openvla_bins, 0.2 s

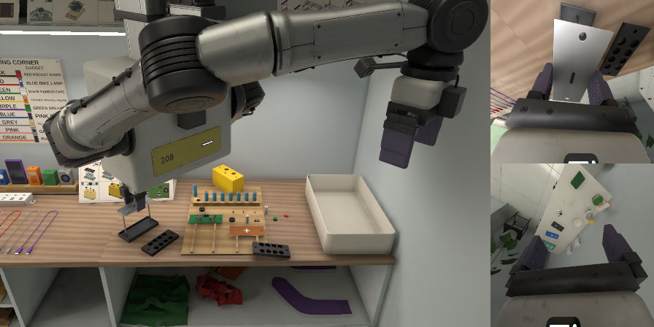R 241 -27 531, -2 88 47, 69 -33 64, 94. L -431 158 1417, -2 88 47, 80 29 -53, 59. Base. Camera 944, 2 -88 -47

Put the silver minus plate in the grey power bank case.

128 128 128 128 128 128 255 128 129 129 128 128 128 132 128 128 128
